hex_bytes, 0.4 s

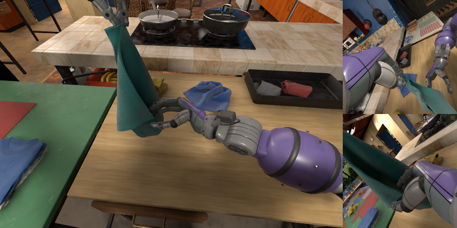R -45 314 267, -97 22 -12, -12 0 99, 39, tips 15 20 124, 21 74 125, 4 75 125, -13 75 122. L -99 94 322, 23 97 6, -94 24 -26, 0, tips 15 -40 125, 21 -55 127, 5 -46 124, -13 -47 122. Base. Head 0 49. Camera 1306, 0 75 66, 100 0 0

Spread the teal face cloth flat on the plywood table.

81D81490384D8037EE968800800800800800800800800800800800800800800800800800800FFF800800800800800800800800800800800800800800800800800
